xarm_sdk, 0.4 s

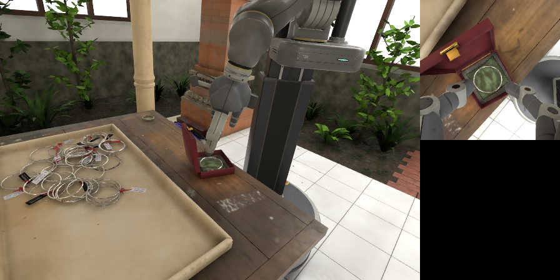R 439 -313 80, -3 -21 -98, -98 20 -1, 49, tips 0 -38 176, 30 125 157, 0 35 178, -30 125 157. Camera 982 -324 366, -89 0 -46, -4 100 8
arm.set_servo_cartesian([438.9, -313.3, 80.2, -179.6, -12.0, -101.5])
arm.set_gripper_position(275)
arm.move_thumb(0.0, -37.5, 175.8)
arm.move_index(30.3, 125.0, 156.7)
arm.move_middle(0.0, 35.0, 177.8)
arm.move_ring(-30.3, 124.8, 157.0)

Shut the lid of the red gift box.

arm.set_servo_cartesian([440.9, -319.0, 113.2, -178.3, -16.5, -87.0])
arm.set_gripper_position(113)
arm.move_thumb(0.0, -21.7, 175.8)
arm.move_index(30.3, 125.1, 157.0)
arm.move_middle(0.0, 19.9, 177.8)
arm.move_ring(-30.3, 123.9, 157.0)
